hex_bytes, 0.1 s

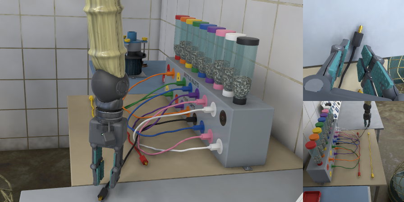R -85 462 781, -2 100 -5, -98 -1 18, 28. Base. Camera 503, 2 32 95, 100 -5 0

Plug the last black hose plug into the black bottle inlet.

7F5807853800800800BEE800800800
